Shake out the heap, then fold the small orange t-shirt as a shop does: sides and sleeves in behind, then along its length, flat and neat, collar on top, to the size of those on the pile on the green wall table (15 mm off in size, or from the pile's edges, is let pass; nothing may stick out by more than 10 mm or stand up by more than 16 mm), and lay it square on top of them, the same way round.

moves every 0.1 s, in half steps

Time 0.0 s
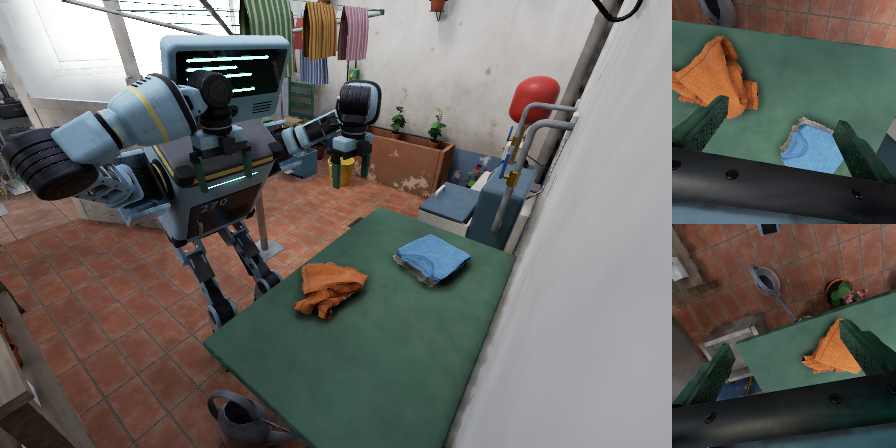C533 R435583419500600500569500572110e381553371 L515592446500600500568500573110e522560519

R500500500500500500495 L500500500500500500495
R496502491502500500500 L494504493501502498500
R485504475503500497490 L484510486502506493495
R477506460505500495500 L476516477504512491500
R476506455505500495495 L471516474503514489495
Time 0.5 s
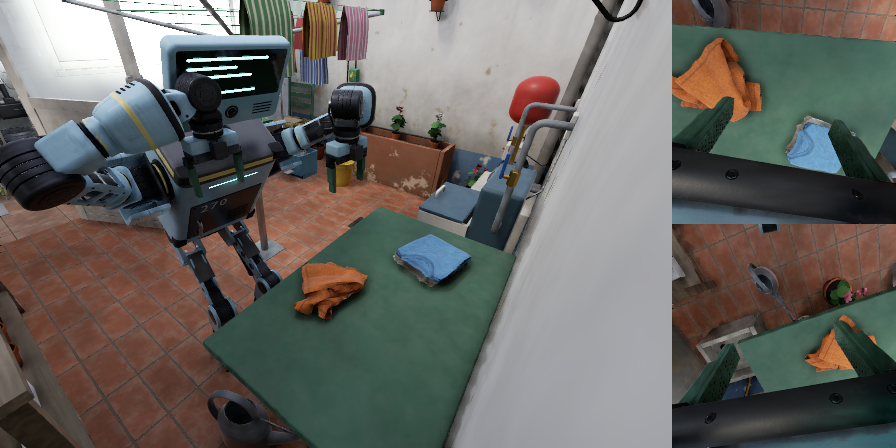C533 R431584413503600503569496572095e376556368 L511595443505600502573495569095e522560516

R477506450505500495500 L470520471505514486500
R476508448507500494494e447530479 L469522469504514484495
R475510444507500494500e441532480 L466526465504516484500
R477510442507500494495e446534483 L464526464506518484494
R481510441506500492500e448536484 L465528461506518482500
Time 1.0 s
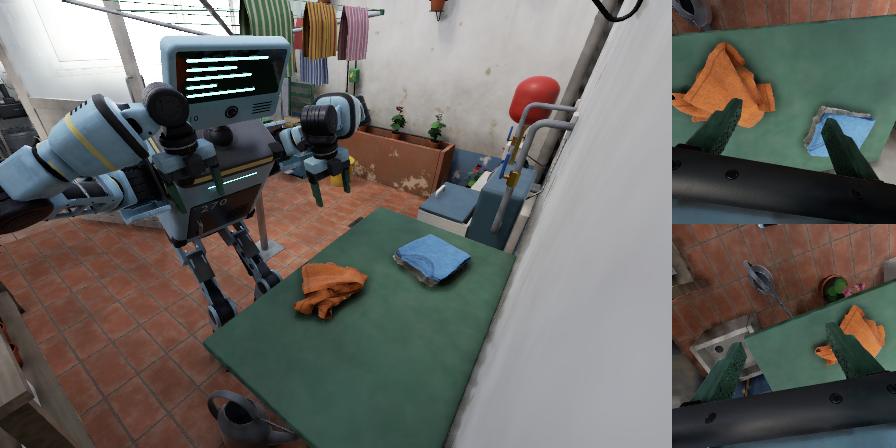C533 R425587399508599509569488571084e362565362 L502601434520598505580481556084e518558504

R484512438508500492495e451536488 L465532459506520482495
R486514439508500492500 L465534459506520482500
R491514440508500492495 L465536459507520480495
R495514441508500492500 L467536459505522480500e463496444
R499516440508500492495 L466538457505522480495
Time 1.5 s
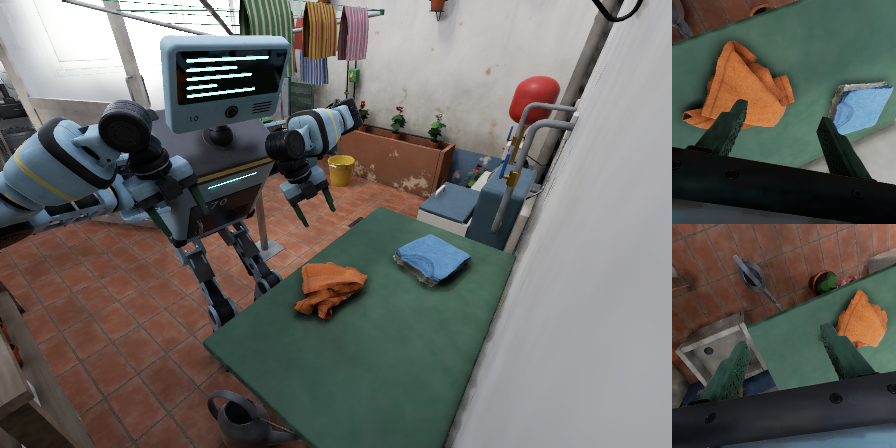C533 R422590383516597517567477570069e350574360 L493610423538592505584463539069e509558489

R504516443508500492500 L468538457507522480500
R509516446508500492495 L471540458507522480495
R516518448508500492500 L473540458505522480500
R519518452508500492494 L474542457505520480495
R523518455506500492500 L475542459506520482500
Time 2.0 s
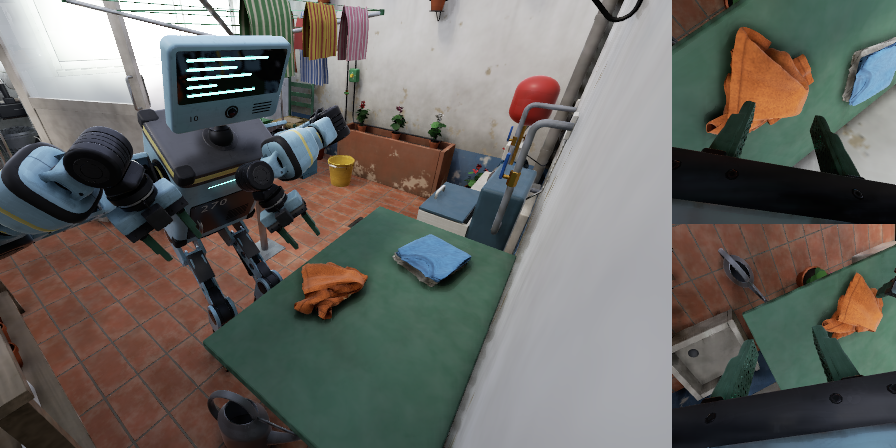C533 R426595369523594525565466568058e347581358 L485621411556583502581445519059e498561474

R526518456506500492495e503510497 L477542460506520482494
R529520460508500492500e512504497 L480542462506520482500
R532518463508500492500 L482542463506520482500
R525514475 L487530474505514486500e477526473
R512504489501502498500 L493512487e502536485
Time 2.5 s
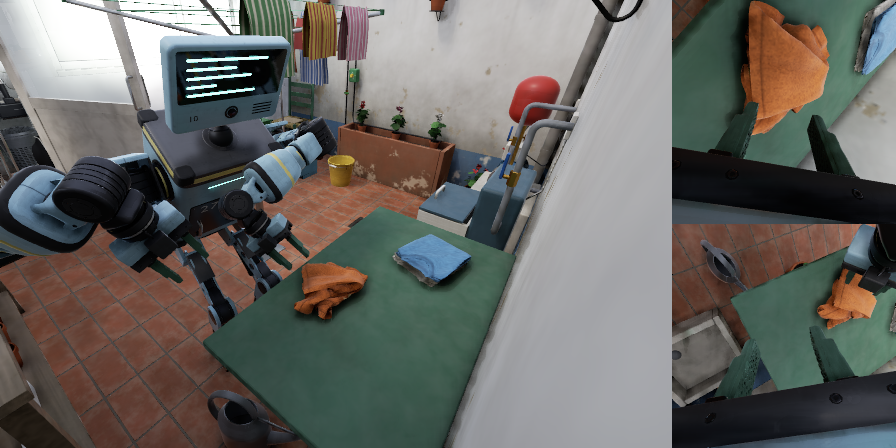C533 R433599360529591531563458566053e350583357 L481631402567574496574433504053e489567463

Le519540495
Le524546498
R504502499500500500495 L500500498500502498495e517548494
R515508488501500498500 L495514487502508493500e500546485
R526512479505500495500 L490526478503512489500e485534481
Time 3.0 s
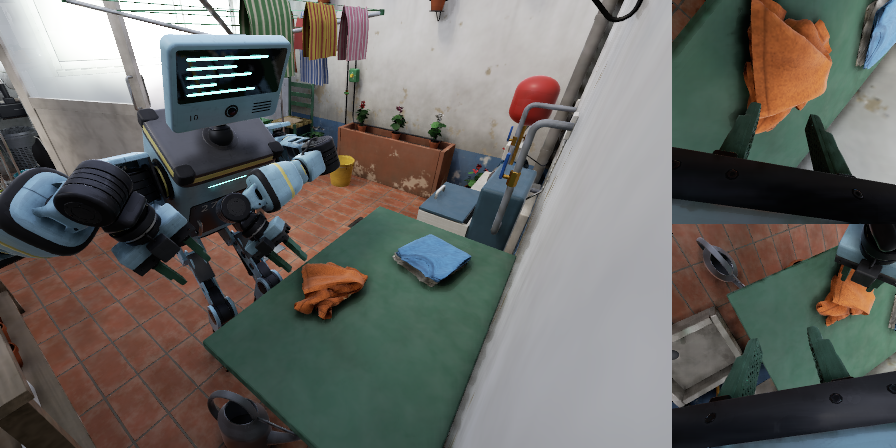C533 R435600358530590531562457565048e351583357 L480633400569572495572431501048e492579461

R519510485 L491522482502510491500e487534483
R507504494 Le500532494
R502498500500500498495 L501500498500500500495e508530500
R511502495501500498500 L498508492501504496500e494518493
R523510484503500497500 L493522481502510491500e484520487
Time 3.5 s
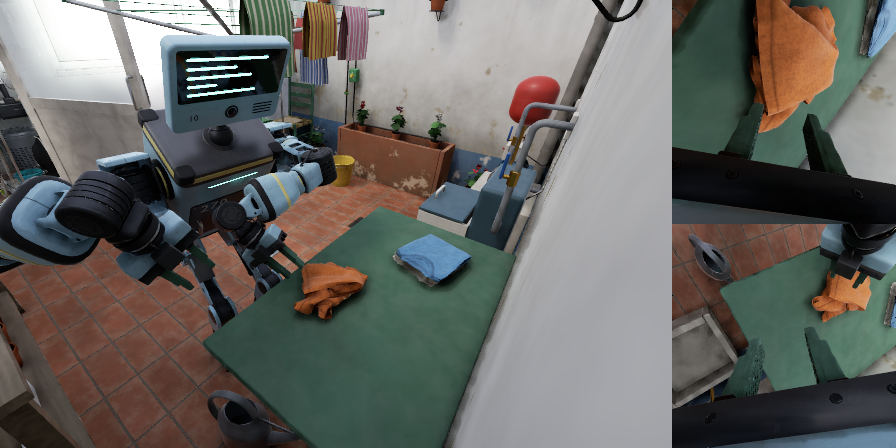C533 R438601356532589533561454564043e353584357 L479636398572569492569428496043e491587459

R521510484503500497500 L493522481502510491500e487526489
R511508493 Le496534493
L500500500e504530499
R506502499500500500495 L498504499501502498495e500528498
R516504492503500497500 L495514489502506493500
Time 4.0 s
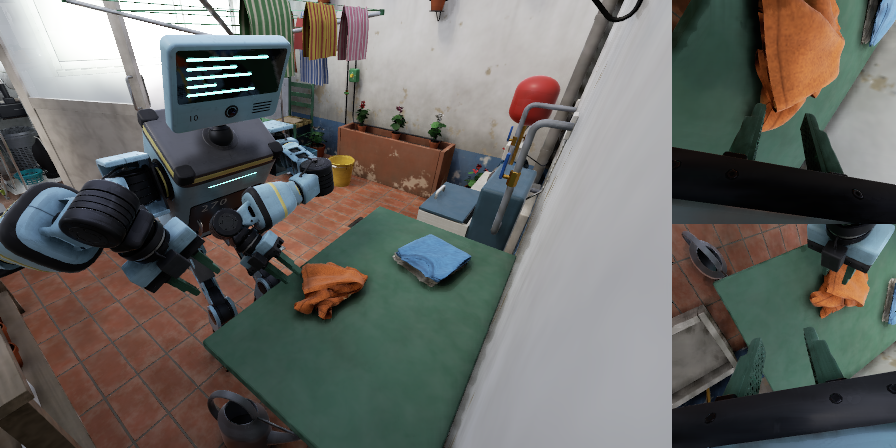C533 R441603354533588535561452563038e356585357 L478639395574566490566425492038e490594457

R520508489 L494518485502506493500
R513506493501500498500 L498512490501504496500
hold
hold
hold
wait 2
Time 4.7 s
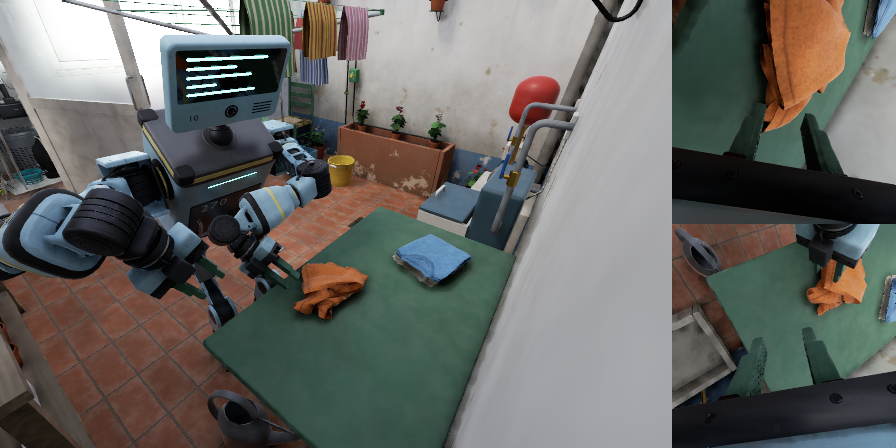C533 R443604353535587536560450562038e358586356 L477641394576564488563423490038e488595456

L500496506497494505500
L499494513496488507500e505490503
L500492516494484510500e505480503
L501492518492482510500e508472506
L501492520493480512500e508474506
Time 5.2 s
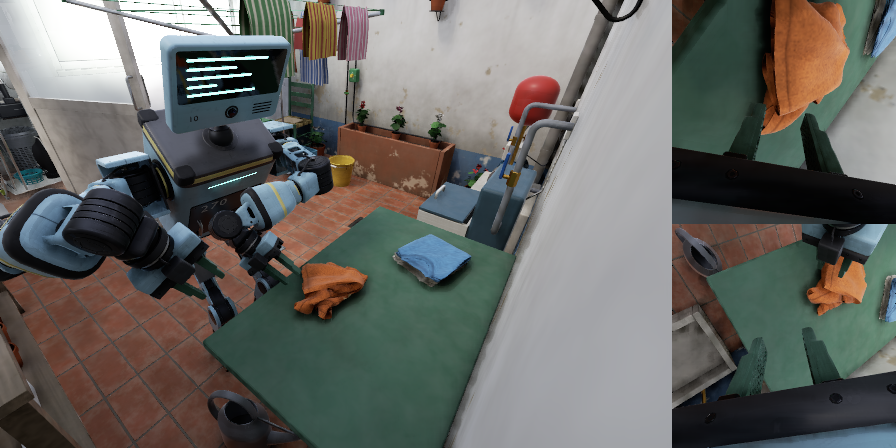C533 R443604353535587536560450562038e358586356 L477640397572569493569427501038e489592457

L502492522493478512500e511474510
L504492524491476515500e513472511
L504494524491474515500e516474514
L504492524489474515500e516476513
Re500504500 L505494526490472517500e519474516
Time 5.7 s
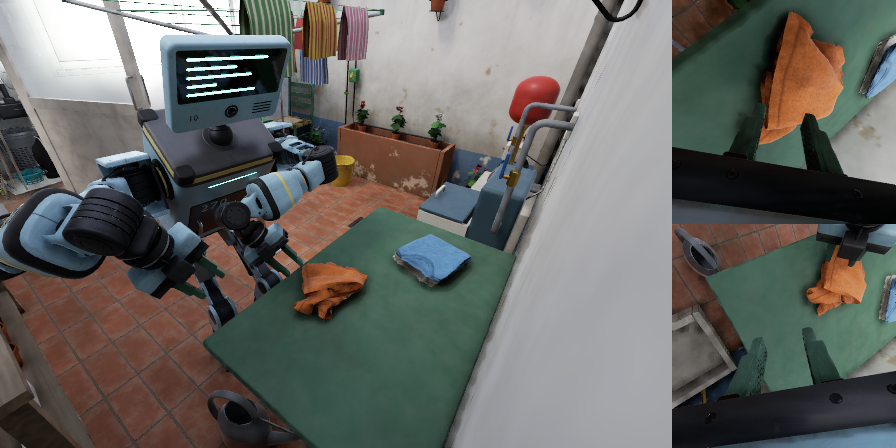C533 R443604353535587536560450562038e358586356 L478638403564577502575438523038e493585460

L506494525490472517500e519474518
L506496525490470517497e522476521
L507498527490470517497e522474523
L509498527488470518500e526470528
L510498524488470518500e526474528
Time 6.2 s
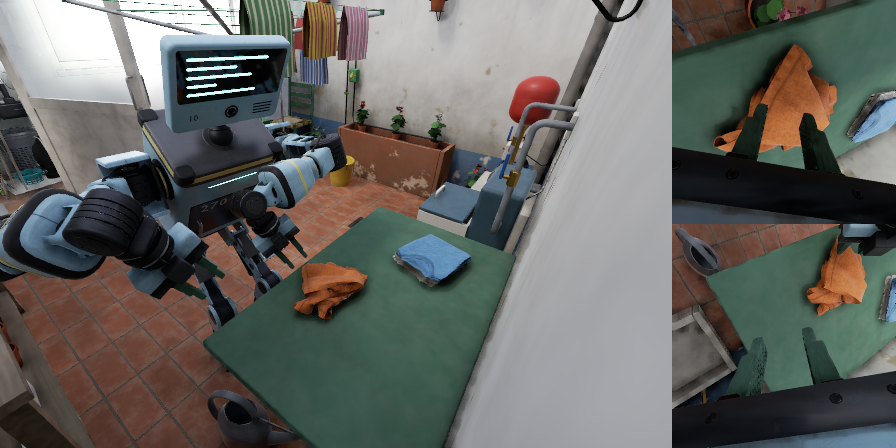C533 R443604353535587536560450562038e358586356 L480636409551586509574451547035e499577466

L510500524490470519500e526480528
L510502524490470519500e531490531
L512502524488470518500
L514502521488470518500
L514504521490470517500
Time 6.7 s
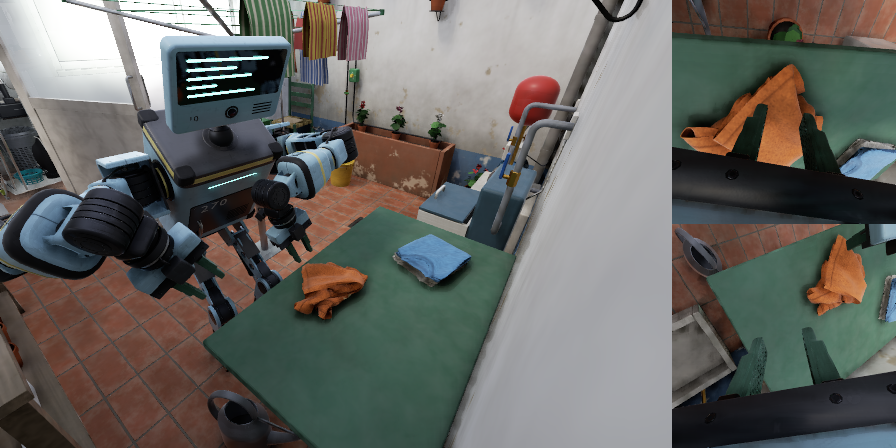C533 R443604353535587536560450562038e358586356 L483637416531595511562472573035e507576475

L514506521490472517500
L515508519490472517500
L515508517489474515500
L515508517489474515500
L514508515491476515500
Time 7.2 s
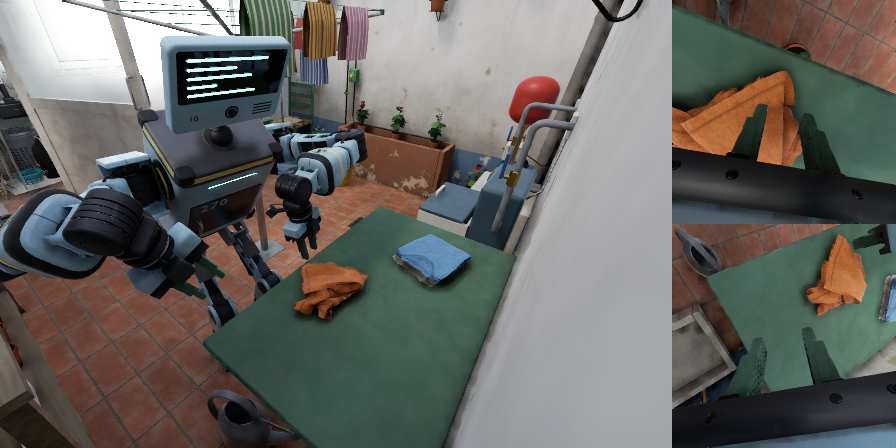C533 R443604353535587536560450562038e358586356 L487639422514599507544488589035e517579485

L516508514491478515500
L516508513493480512500
L513508511492480510500
L511508510494482510500
L513506509494486510500
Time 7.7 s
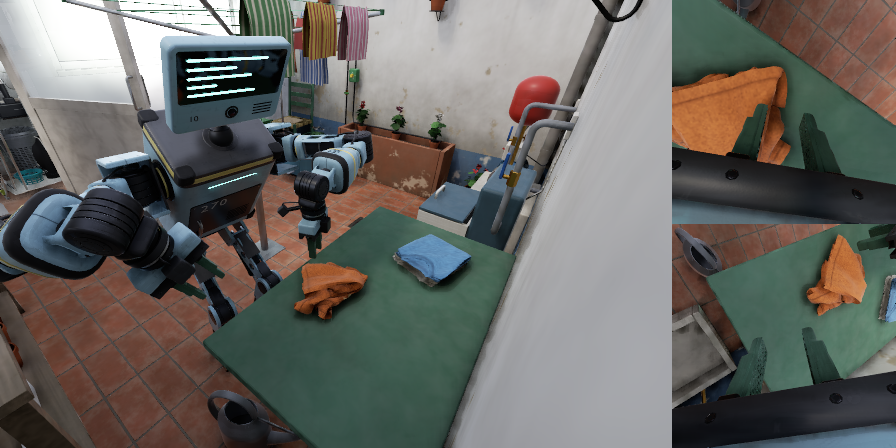C533 R443604353535587536560450562038e358586356 L491641425502600501527498596035e522583494

L508504506497492505500
hold
hold
hold
L501512504500496500500
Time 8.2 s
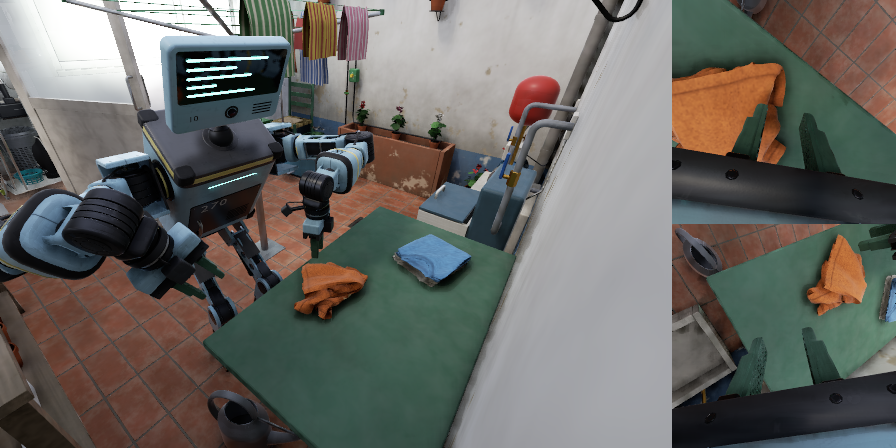C533 R443604352535587536560450562038e358586356 L492641426500600500524500597035e524584495

L500522508500492500500e504502507
L499528511500490500500
L501528510500488500500
L500528506
L500526502
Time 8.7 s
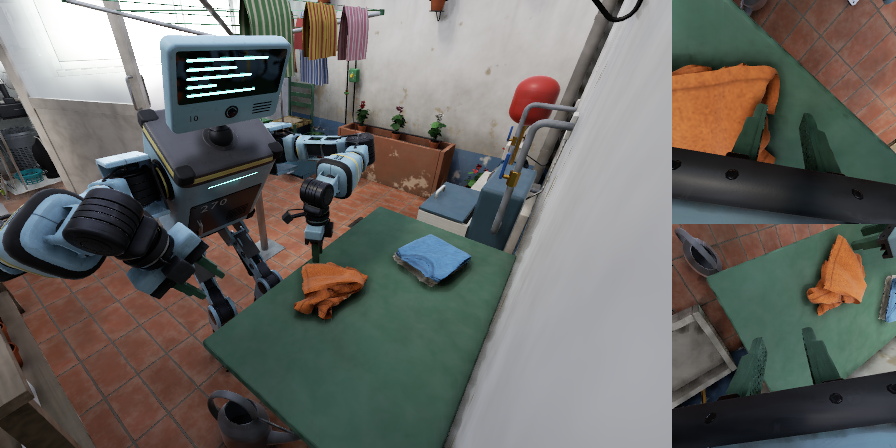C533 R443604353535587536560450562038e358586356 L492648428500600500515500599035e525586497

L500524500
L500524498
L499516494
L499506490
L499500488
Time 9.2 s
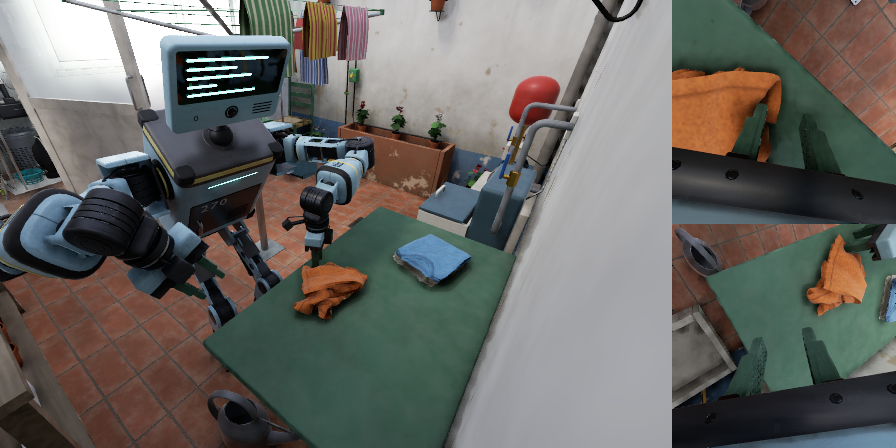C533 R443604353535587536560450562038e358586356 L491653427500600500516500599035e524589496

L497500488
L497502488
L499502488
hold
L500500498
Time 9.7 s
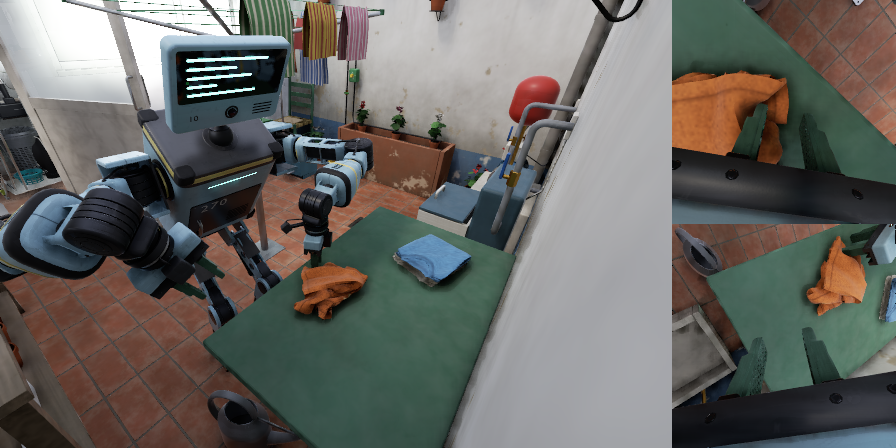C533 R443604352535587536560450562038e358586356 L491653424500600500516500599035e523589493

hold
hold
L500502500
L500504500
L500506500
L500508500
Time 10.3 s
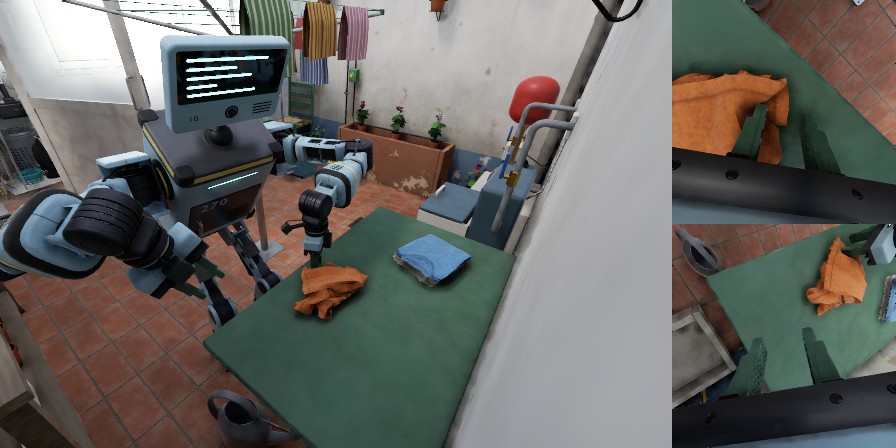C533 R443604353535587536560450562038e358586356 L491654424500600500516500599035e523590493

L500508500
L500506500
L500506500
L500506500
L500506500
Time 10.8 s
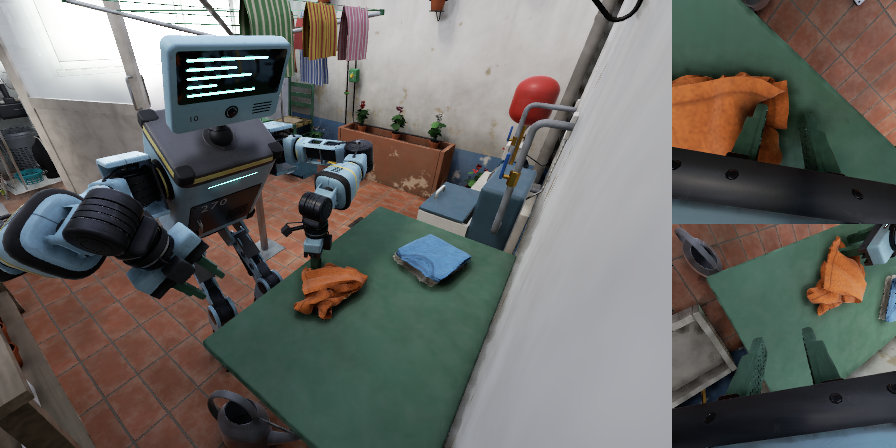C533 R443604353535587536560450562038e358586356 L491656424500600500516500599035e523591493

L500508500
L500508500
L500506500
L500506500
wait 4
L500506500500500500495
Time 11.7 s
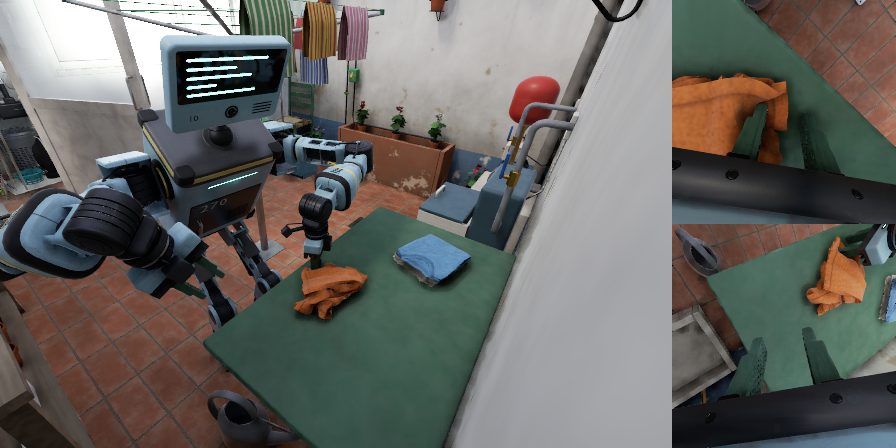C533 R443604353535587536560450562038e358586356 L491657424500600500516500599034e523591493

hold
hold
hold
L500506502502500501496
hold
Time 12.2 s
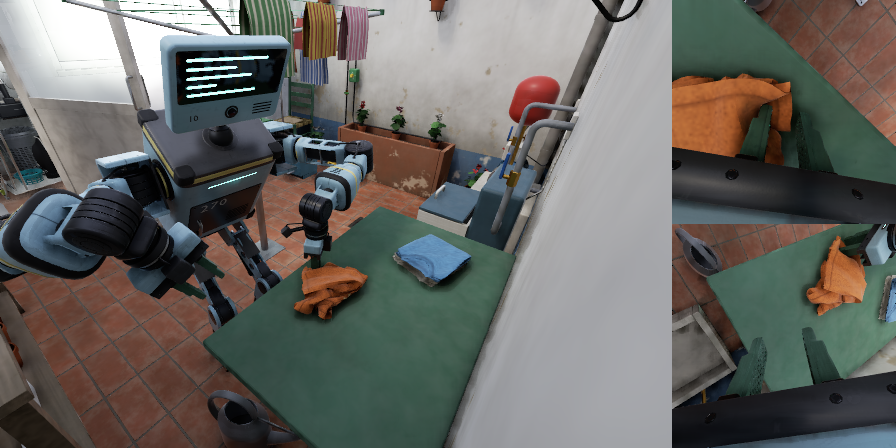C533 R443604353535587536560450562038e358586356 L491657424500600499516501599026e523592493

L500506502502500500495
hold
hold
hold
L500506502502500500495
hold
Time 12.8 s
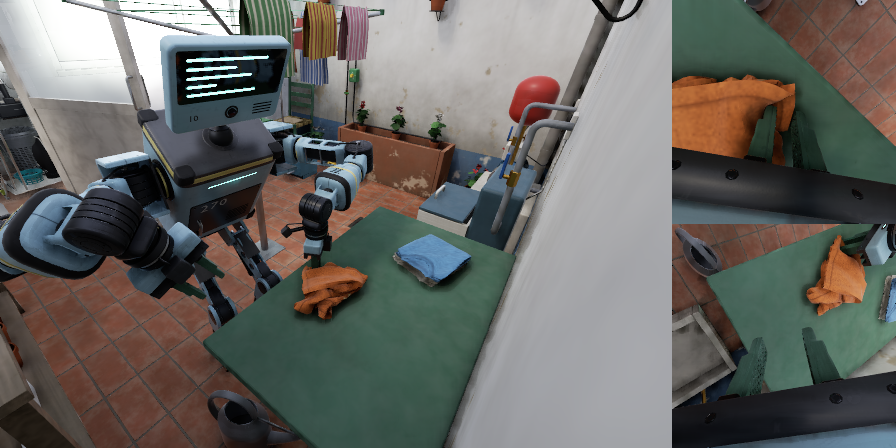C533 R443604353535587536560450562038e358586356 L491657423500600499516501599017e523591493

hold
hold
L500506502500500500495
hold
hold
hold
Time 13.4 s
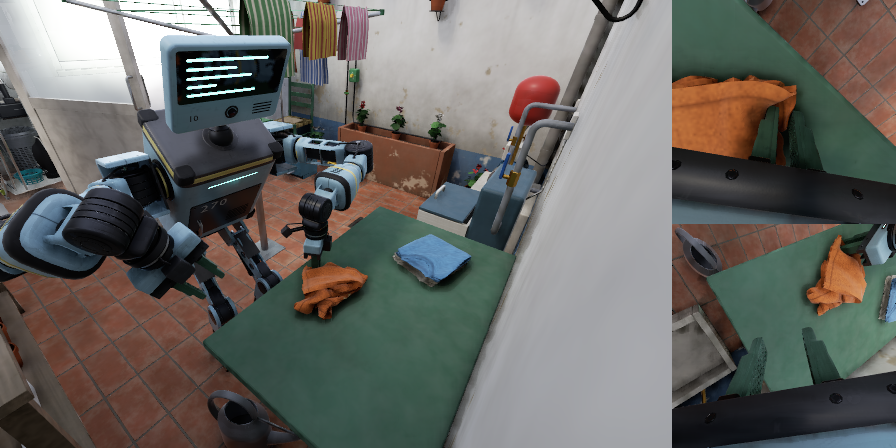C533 R443604353535587536560450562038e358586356 L491657423500600499516501599013e523591493

L501506504502500501496
hold
L500506502502500500500
hold
L500506502502500500497
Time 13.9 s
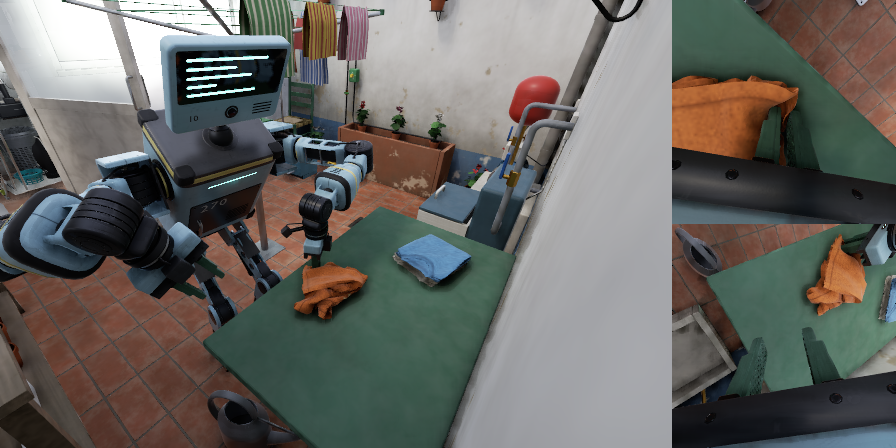C533 R443604353535587536560450562038e358586356 L491657423500600499516501599005e523592493

hold
hold
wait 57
L502492501500496498500
L503482503498494499500
L505472503495492497500
